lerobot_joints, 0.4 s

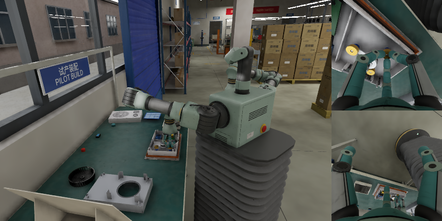R joints 101 75 -80 133 -120 128 65, 324 -344 1044, 1 1 -100, -63 78 0, 142, tips 0 -82 147, 71 41 146, -71 41 146. L joints 103 32 -123 124 -116 74 -87, 393 146 873, 0 1 -100, -92 -40 0, 11, tips 0 14 147, 12 -6 147, -12 -7 146. Torso joints 359. Base. Camera -508 827 1545, 75 -55 -36, -60 -80 -3
{"right_j1.pos": 101.0, "right_j2.pos": 75.0, "right_j3.pos": -80.1, "right_j4.pos": 132.7, "right_j5.pos": -120.0, "right_j6.pos": 128.5, "right_j7.pos": 64.7, "right_grip.pos": 100, "right_thumb_x.pos": 0.0, "right_thumb_y.pos": -81.9, "right_thumb_z.pos": 146.7, "right_index_x.pos": 71.0, "right_index_y.pos": 41.0, "right_index_z.pos": 146.3, "right_middle_x.pos": -71.3, "right_middle_y.pos": 41.2, "right_middle_z.pos": 146.3, "left_j1.pos": 103.4, "left_j2.pos": 32.3, "left_j3.pos": -123.1, "left_j4.pos": 123.7, "left_j5.pos": -115.7, "left_j6.pos": 73.8, "left_j7.pos": -87.4, "left_grip.pos": 8, "left_thumb_x.pos": 0.0, "left_thumb_y.pos": 13.8, "left_thumb_z.pos": 146.9, "left_index_x.pos": 11.9, "left_index_y.pos": -5.6, "left_index_z.pos": 146.7, "left_middle_x.pos": -12.4, "left_middle_y.pos": -6.5, "left_middle_z.pos": 146.4, "t1.pos": 358.5, "forward.pos": 0.0, "left.pos": 0.0, "turn_left.pos": 0.0}

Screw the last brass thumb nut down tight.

{"right_j1.pos": 101.0, "right_j2.pos": 74.9, "right_j3.pos": -80.1, "right_j4.pos": 132.7, "right_j5.pos": -120.0, "right_j6.pos": 128.5, "right_j7.pos": 64.8, "right_grip.pos": 100, "right_thumb_x.pos": 0.0, "right_thumb_y.pos": -82.0, "right_thumb_z.pos": 146.3, "right_index_x.pos": 71.1, "right_index_y.pos": 41.2, "right_index_z.pos": 146.2, "right_middle_x.pos": -71.2, "right_middle_y.pos": 41.3, "right_middle_z.pos": 146.4, "left_j1.pos": 107.4, "left_j2.pos": 29.3, "left_j3.pos": -130.5, "left_j4.pos": 123.7, "left_j5.pos": -112.2, "left_j6.pos": 64.8, "left_j7.pos": -145.3, "left_grip.pos": 10, "left_thumb_x.pos": 0.0, "left_thumb_y.pos": 13.2, "left_thumb_z.pos": 146.7, "left_index_x.pos": 9.5, "left_index_y.pos": -3.2, "left_index_z.pos": 145.3, "left_middle_x.pos": -17.8, "left_middle_y.pos": -9.9, "left_middle_z.pos": 150.1, "t1.pos": 358.6, "forward.pos": 0.0, "left.pos": 0.0, "turn_left.pos": 0.0}
